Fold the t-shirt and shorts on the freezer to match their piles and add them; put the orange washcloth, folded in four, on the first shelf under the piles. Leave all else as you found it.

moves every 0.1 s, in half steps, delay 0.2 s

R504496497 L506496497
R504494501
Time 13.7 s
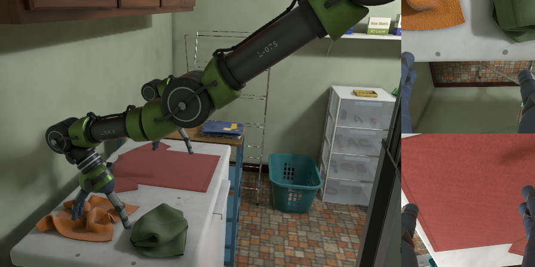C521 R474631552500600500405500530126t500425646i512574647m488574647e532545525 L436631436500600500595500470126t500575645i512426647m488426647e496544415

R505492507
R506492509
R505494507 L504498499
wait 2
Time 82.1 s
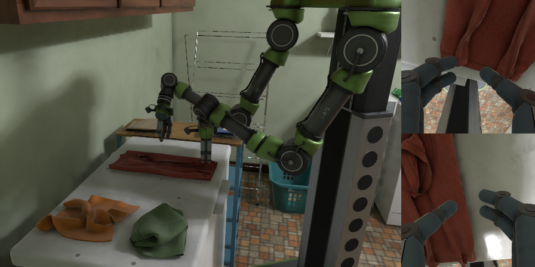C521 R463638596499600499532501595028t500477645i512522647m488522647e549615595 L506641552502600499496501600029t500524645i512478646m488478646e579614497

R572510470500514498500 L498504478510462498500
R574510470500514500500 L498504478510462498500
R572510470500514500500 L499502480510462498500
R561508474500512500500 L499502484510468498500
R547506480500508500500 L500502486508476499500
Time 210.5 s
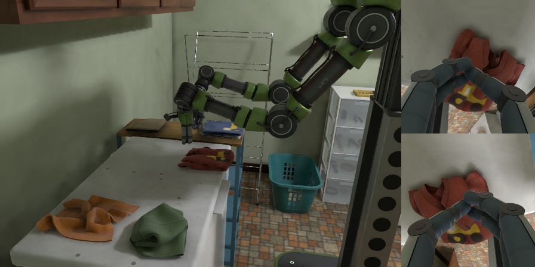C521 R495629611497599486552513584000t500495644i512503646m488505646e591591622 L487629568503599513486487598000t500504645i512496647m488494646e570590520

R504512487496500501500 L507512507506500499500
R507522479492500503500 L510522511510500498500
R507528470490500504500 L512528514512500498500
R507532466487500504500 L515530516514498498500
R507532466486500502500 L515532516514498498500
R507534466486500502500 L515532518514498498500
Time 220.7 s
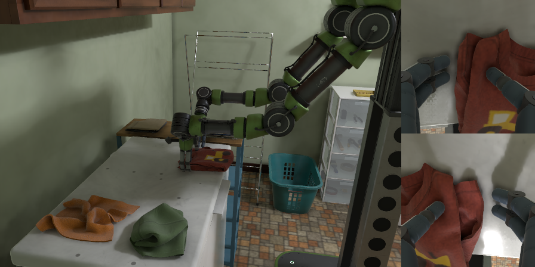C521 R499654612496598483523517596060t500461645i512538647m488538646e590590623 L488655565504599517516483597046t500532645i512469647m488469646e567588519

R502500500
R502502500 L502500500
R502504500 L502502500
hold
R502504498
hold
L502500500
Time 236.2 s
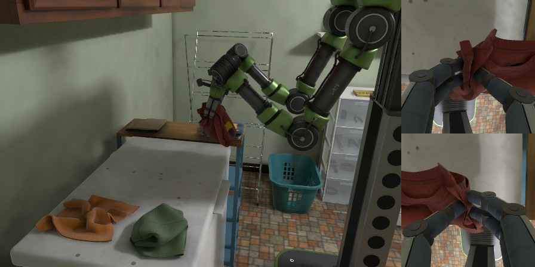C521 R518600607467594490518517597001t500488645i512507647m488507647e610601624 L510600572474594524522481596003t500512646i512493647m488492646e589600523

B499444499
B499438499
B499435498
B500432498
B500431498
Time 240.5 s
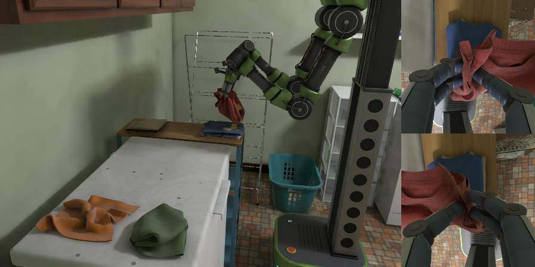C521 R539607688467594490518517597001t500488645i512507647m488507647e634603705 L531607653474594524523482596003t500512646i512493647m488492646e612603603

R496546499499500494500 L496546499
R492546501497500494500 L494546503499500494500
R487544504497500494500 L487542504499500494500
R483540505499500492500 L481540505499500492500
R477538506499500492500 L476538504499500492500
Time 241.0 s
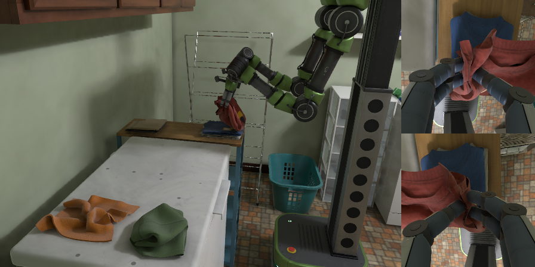C521 R538616687470595489519518597001t500488645i512507647m488507647e636603705 L530616652477595523521482596003t500512646i512493647m488492646e614604602

R475536506499500492500 L474536504499500492500
R477530506499500494500 L478530504499500492500
R485522505499500496500 L485522505
R492512501 L492514503
hold
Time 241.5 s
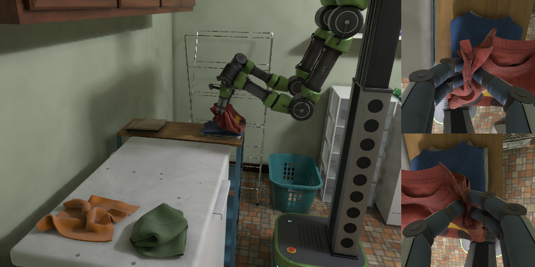C521 R533624688475596488520518596001t500488645i512507647m488507647e632602705 L525624653483596522520482596003t500512646i512493647m488492646e610602603

R502500500500500500500
hold
hold
L502498500
hold
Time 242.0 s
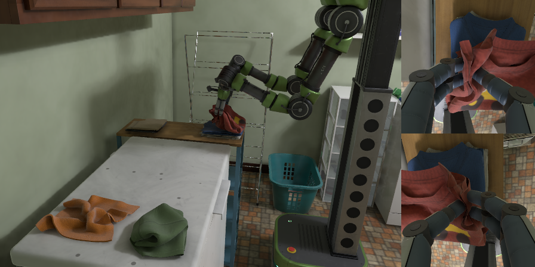C521 R532625688476596487520518596001t500488645i512507647m488507647e631602705 L524625654483596521520482596003t500512646i512493647m488492646e609602603

R496504501500500498500 L496502501500500498500
R490510502499500496500 L490510502499500496500
R481518505499500492500 L481518505499500492500
R473526506498500490500 L475526506498500490500
R469528509496500490500 L469530507496500490500
R469532509496500490500 L469532507496500490500
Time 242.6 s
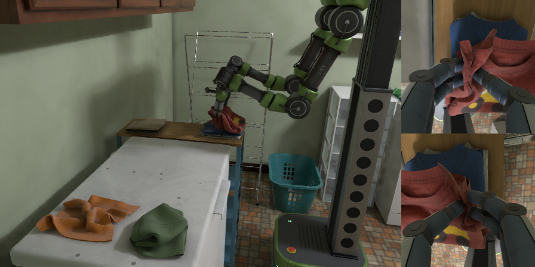C521 R529629689481597487521517596001t500488645i512507647m488507647e627600706 L520629655488597521519482596003t500512646i512493647m488492646e605600604

R471532507496500490500 L469532507496500490500
R473532506498500490500 L473532506498500490500
R475534506498500488500 L475534506498500488500
R475536506498500488500 L477536506498500488500
R477538506498500488500 L479538505498500488500
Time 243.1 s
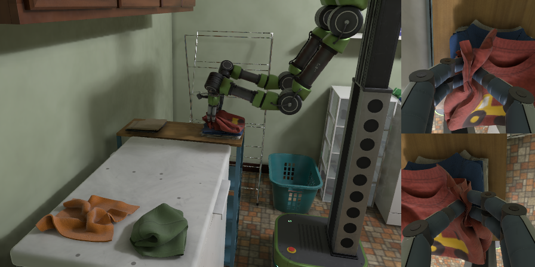C521 R522637691489598484522518596001t500488645i512507647m488507647e619596707 L514637656496598519518482597003t500512646i512493647m488492646e597596606

R481538505498500488500 L482538503498500488500
R488532504499500492500 L486532502498500490500
R494526501499500494500 L494526501
R500516500 L498514500
L502506500
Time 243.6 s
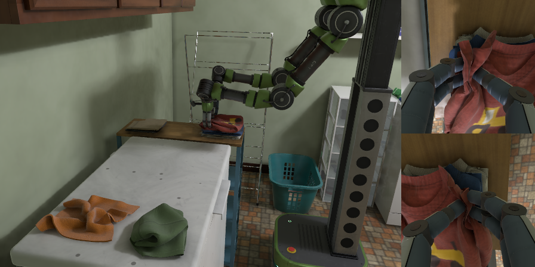C521 R519644691496598483523517596001t500489645i512507647m488507647e612592708 L510644657504598517517482597003t500512646i512493647m488492646e590592608

hold
hold
hold
hold
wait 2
R502500502t500517491i500486492m500486493 L502500498t500481491i500515493m500513495
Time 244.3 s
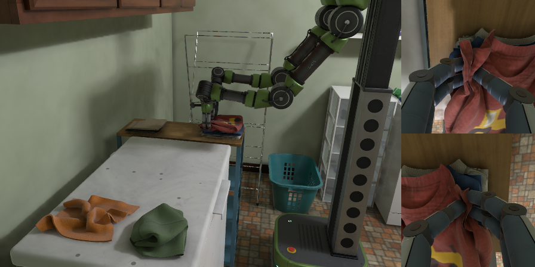C521 R519644691496598483523517596001t500489645i512507647m488507647e611591708 L510644657504598517517482597002t500512646i512493647m488492646e589591608

R503500506t500506496i500497496m500497497 L499500494t500492496i500503497m500502498
R503498508t500493499i500511499m500511499 L499498492t500507499i500489499m500489500
R504496510t500487501i500517500m500517500 L498498490t500513500i500484499m500484500
R503496508t500485501i500518500m500518500 L500496490t500514501i500483500m500483501
R505494507t500487501i500511500m500511500 L500494490t500511501i500489500m500486501
R505494507t500491500i500504500m500504500 L503494491t500503500i500496500m500495500
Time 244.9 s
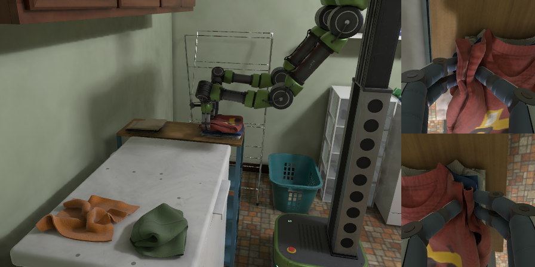C521 R519644693497598483523517596025t500478645i512520646m488520646e611592709 L510644655504598517517482597025t500522645i512480646m488480646e589591608

R505494507t500499500 L501494492m500500501
R503494508t500503500 L501496492m500502500
R503496508 L499494492
R504494510t500502500i500499500m500499500 L501494492
R504496510t500508498i500493499m500493499 L501494492
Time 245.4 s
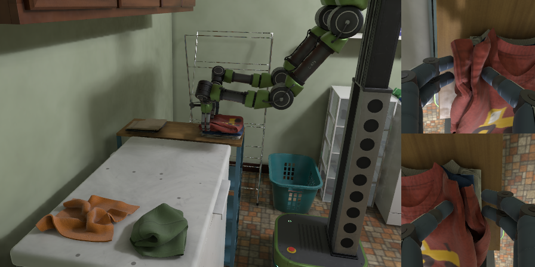C521 R519643695497599483523517596034t500474645i512525646m488524646e612592710 L509644653503598517517482597033t500526645i512476646m488475647e589592607

R503496506t500514495i500488497m500488497
Rt500512496
Rt500505499i500494499m500494499
Rt500499502i500499501m500499501
Rt500497502i500501501m500501501
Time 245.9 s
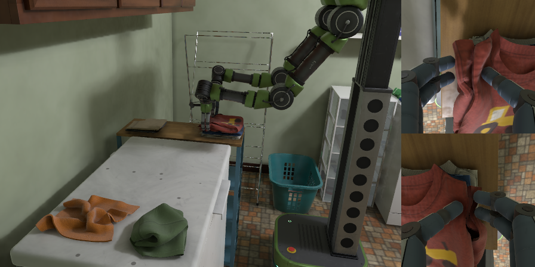C521 R519643696496599483523517596011t500486642i512514644m488514644e612592710 L509643653503598517517482597033t500526645i512476646m488476647e589592606

Rt500497502i500501501m500501501
Ri500501501m500501501
Rt500498501i500502501m500502501
Rm500501501
hold
Rt500499501
R504492501 L502492498500500498500
R504480501 L502480498
R505464503 L501464496
R503448504 L501448496498500500500
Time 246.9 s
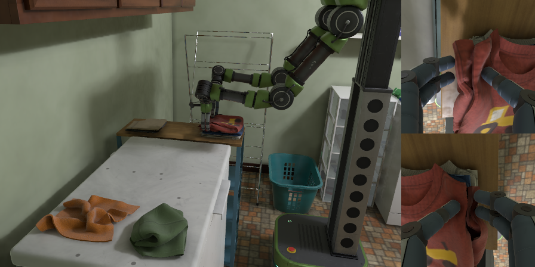C521 R519642696496599483523517596018t500481645i512516646m488516646e612592710 L509643652504598517517482597033t500526645i512476646m488476647e589591606

R503438506 L499438496
R499434504t500496500i500506501m500506500 L497434496
R497434505t500494500i500508501m500508500 L494434499
R492434503498500498500 L492434499
R492442501 L492442501
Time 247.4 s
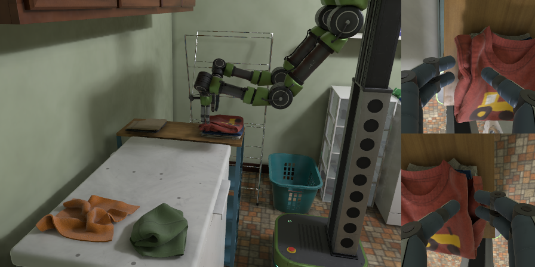C521 R519631697496599483523517596022t500479646i512518646m488518646e610591711 L509631652504599516517483597033t500526645i512476646m488476647e587590607

R494452501 L494452501
R496468501 L498468502
R500482500
hold
L502498500
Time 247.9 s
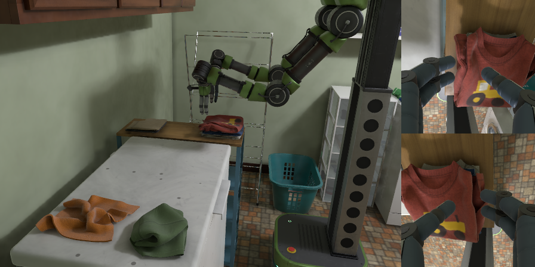C521 R518620697497598482523518596032t500475646i512524647m488524646e607588711 L507620652504599516517483597033t500526645i512476646m488476647e584588607

hold
Rt500499500i500501500m500501500 Lt500501500i500499500m500499500
R504502501498500500500t500491500i500509500m500509500 L502502498504500499500t500509500i500490500m500490500
R507506505492500503500t500486500i500514500m500514500 L503504493508502499500t500513500i500486500m500486500
R511512508485500505500 L504512489516502497500i500488500m500488500
R516516514479498507500 L504516485524502496500t500507500
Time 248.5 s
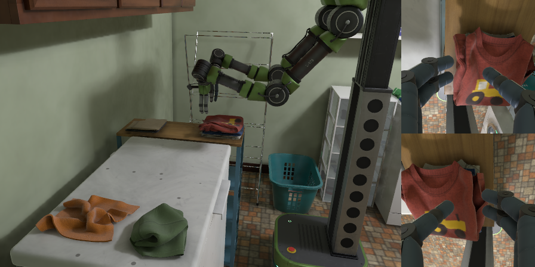C521 R518621697497598481523519595045t500468646i512530647m488530647e608589712 L507621652505598518517481597047t500532645i512469647m488469647e584588607

R519522517475498508500 L503522483528502496500
R519524517471498509500 L503524479530502495500
R519524517471498507500 L505524481530502497500
R519524517471498507500 L505524481532502497500
R516526514471498507500 L506526485532502495500
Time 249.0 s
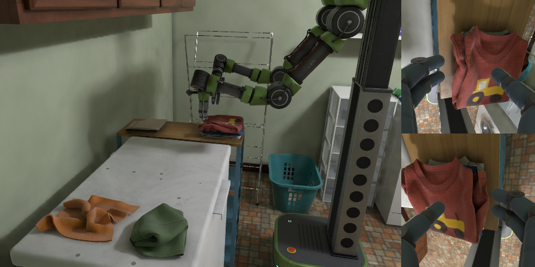C521 R521625700492592463521538590059t500461645i512537647m488537646e613592716 L507625649508593537518462591060t500539645i512462646m488462647e585590601

R514532510471498507500 L504532489532502495500
R509538503471500507500 L504538497529502493500
R504542499471500507500 L503542504530500495500
R502538498473500506500 L503538506525500494500
R502530498477500506500 L503530504522500496500
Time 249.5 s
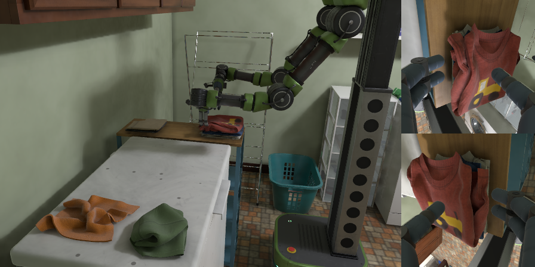C521 R523632702488581443517558580060t500461645i512537647m488538646e615592719 L508632647512581557517441579060t500539645i512462646m488462647e584589597

R502518498485500505500 L502518502514500498500
R502508500 L504508499
L504502499
hold
hold
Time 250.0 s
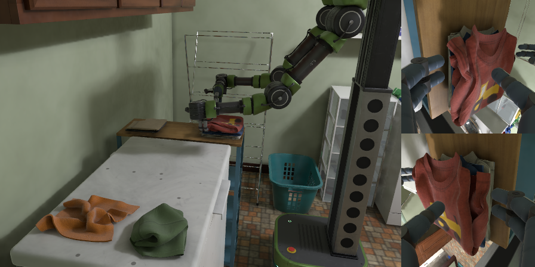C521 R523637701486574434516567572060t500461645i512537647m488538646e614591721 L508637648513574565515433573060t500539645i512462646m488462647e583588596

R504504497t500505500i500496500m500495500 L502502502t500495500i500505500m500505500
R504510497m500497500 L500506502i500504500m500504500
R505520495t500503500i500497500 L501510504502500500500t500497500i500503500m500503500
R505524495t500505499i500496499m500496500 L501512504t500495499i500504499m500504499
R505526493502498500500t500512497i500490498m500490498 L503514506t500488497i500510498m500510498
R505524491t500503500i500498500m500498500 L504514510t500496500i500503500m500503500
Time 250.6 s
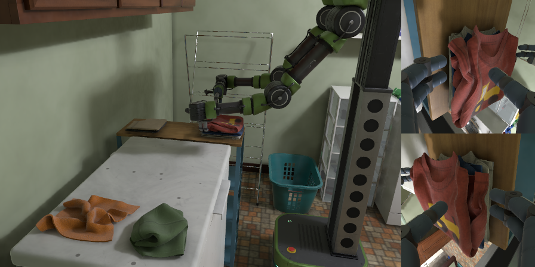C521 R523639701486574434516567573053t500465646i512534647m488535646e614591721 L508638649513574566515433573053t500535645i512466646m488465647e581587597

R501514484t500497501i500502501m500501501 L507508515t500503501i500498501m500498501
R498506476m500504501 L507502521
R497498470 L508498525
R497494470i500501500 L508498527m500499500
R497494470 L508496527
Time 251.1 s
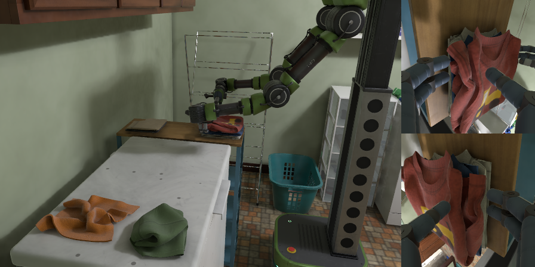C521 R523643697487575435515566573049t500467646i512533647m488532647e613591720 L508641652514574566515433572049t500533645i512467647m488467647e581587598

R495494470 L508496527
R497494468 L510496527
R497494468 L510496527
R499496468 L510496525500500500500
R499496468 L510496523
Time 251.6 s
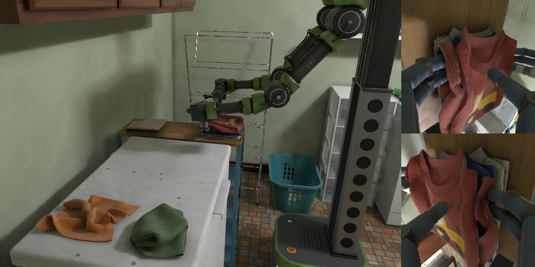C521 R522642691487575435515566573050t500466646i512533647m488533647e613592717 L509640658514574566515433572050t500534646i512467647m488467647e583588600

R498496474 L509496519
R499496480 L507496515
R500498488
L503498504
hold
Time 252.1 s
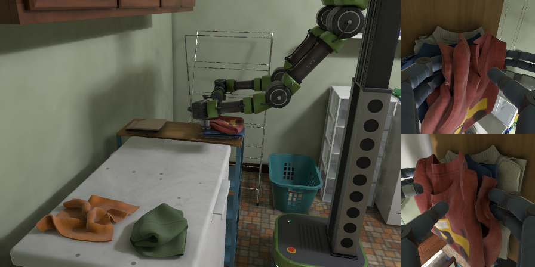C521 R521642685487575435515566573050t500466646i512533647m488533647e613592715 L511640662514574566515433573050t500534646i512467647m488467647e584588602

hold
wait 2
R505498505 L501498492
R506498513 L499496484
R508496525 L497496472
R510496535 L496496464
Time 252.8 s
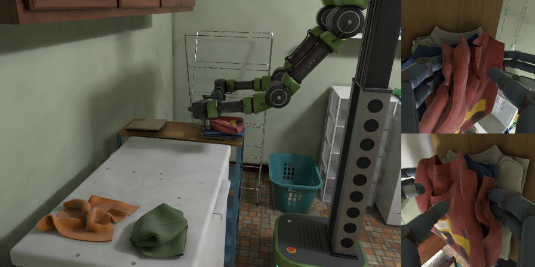C521 R521642686487575435515566573050t500466646i512533647m488533646e614592715 L511640661514574566515433572050t500534646i512467647m488467647e584588602

R510494539498500500500 L496496460
R511494541 L495494458
R510492539 L494492461498500500500
R508488537502502500500 L496488464
R507478531504500499500 L497482470496500501500
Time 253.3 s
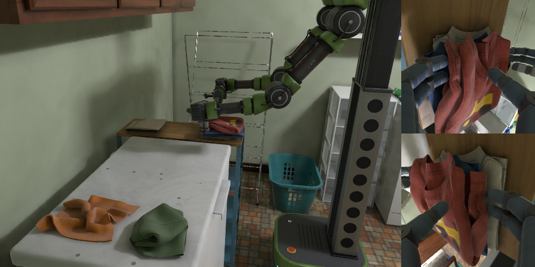C521 R523641695486574434515567573050t500466646i512533647m488533646e614592718 L509639652514574566515433573050t500534646i512467647m488467647e583588598

R504468524506500499500 L498474478494500501500
R503462520508500499500 L499468482492500501500
R501462518508500499500 L499468484490500502500
R503466516508500499500 L500472486
R502474512 L500480490494500501500
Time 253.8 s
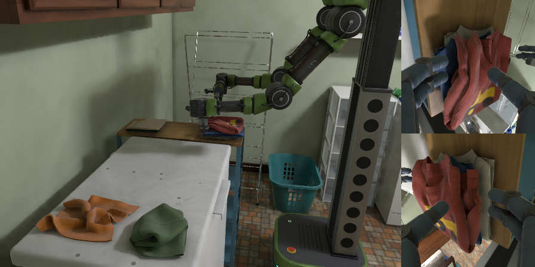C521 R523635700487577438516564575050t500466646i512533647m488533646e615592720 L508634648513577562516436576050t500534646i512467647m488467647e584589597

R501484506 L501488494
hold
hold
hold
R501494496502500500500t500504500i500495500m500496500 L503494504t500496500i500504500m500504500
R498490490t500505500m500495500 L505490507498500502500t500495500i500505500m500505500
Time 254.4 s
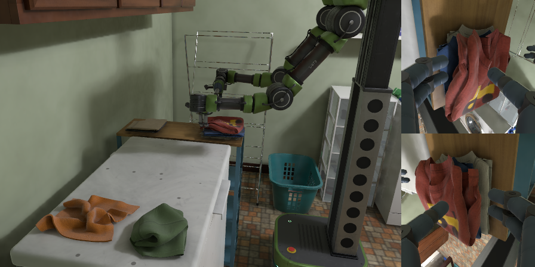C521 R523632702487578439516562577050t500466646i512533647m488533646e615592720 L508632646513579560516438577050t500534646i512467647m488467647e584589596

R495486485504500499500t500505500i500495500 L506484513t500495500i500505500m500505500
R495484479504500499500t500505500i500494500m500495500 L509480517496500503500t500495500i500505500m500505500
R492482477504500499500t500505500i500494500m500495500 L507476519t500495500i500505500m500505500
R492480477504500499500t500505500i500494500m500495500 L509476521496500501500t500495500i500505500m500505500
R492480477504500499500t500505500i500494500m500495500 L507476521496500501500t500495500i500505500m500505500
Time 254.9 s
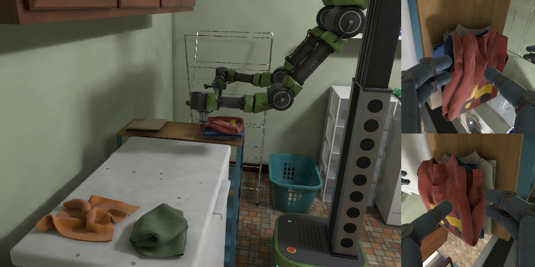C521 R522630699488580441516560578038t500472646i512527647m488527646e614592718 L508629649512580559516440578038t500528646i512473647m488473647e586590598

R492482477504500499500t500505500i500494500m500495500 L509478521496500501500t500495500i500505500m500505500
R492486475504500499500t500505500i500494500m500495500 L507482519496500501500t500495500i500505500m500505500
R492490475t500505500i500494500m500495500 L509486519t500495500i500505500m500505500
R494496473502500500500t500505500i500494500m500495500 L509494519t500495500i500505500m500505500
R494500473t500505500i500494500m500495500 L509500521t500495500i500505500m500505500
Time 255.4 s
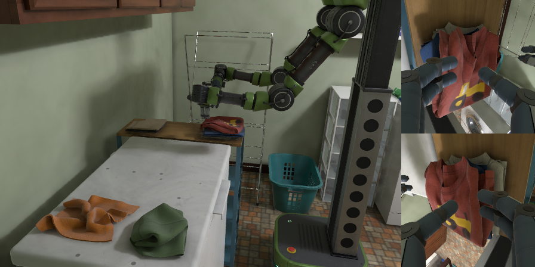C521 R519626693488582444517557580021t500481646i512517647m488519646e613592716 L510625653512582556517442580022t500520646i512481647m488481647e587591600

R495504470t500505500i500494500m500495500 L507504521t500495500i500505500m500505500
R495506470t500505500i500494500m500495500 L507504521t500495500i500505500m500505500
R496508472t500505500i500494500m500495500 L507504521t500495500i500505500m500505500
R494508473t500505500i500494500m500495500 L507504521t500495500i500505500m500505500
R493506471t500505500i500495500m500495500 L507502521t500495500i500505500m500505500
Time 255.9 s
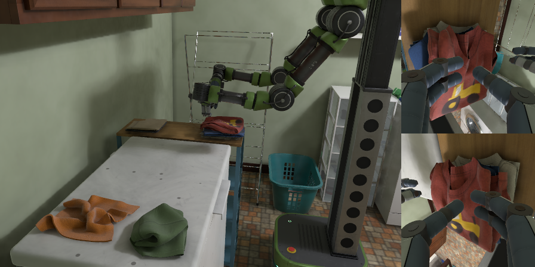C521 R518627688488582444517557580007t500487646i512510647m488513647e612592714 L511625658512582556517442580009t500513646i512487647m488487647e588591601

R494506473t500505500m500495500 L507502521t500495500i500505500m500505500
R496506476t500504500m500495500 L507502517t500496500i500505500m500506500
R497504482t500502499i500498499m500499499 L506502513t500497499i500502499m500503499
R500502488t500506497i500495497m500496498 Lt500493497i500506498m500506498
Rt500509495i500493496m500494497 L505500503t500489495i500509496m500508496
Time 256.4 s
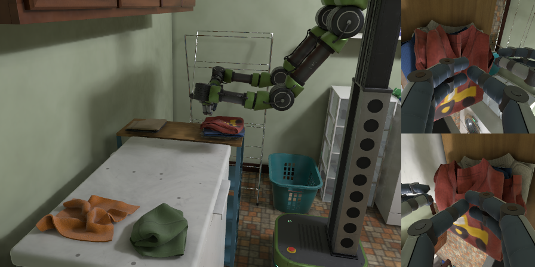C521 R516629682488582444517557580000t500494646i512505647m488506647e611591712 L512626662512582556517442580000t500506646i512494647m488494647e588592603

Rt500512494i500490495m500491496 Lt500488494i500510496m500509496
Rt500505498i500495498m500496499 Lt500495498i500504498m500504498
Rt500501500i500498499m500500501 Lt500499500i500501500m500501500
hold
Ri500498500
Rm500499499 Lt500499499
Ri500498499
Ri500498499
Lt500498499
Lm500502499
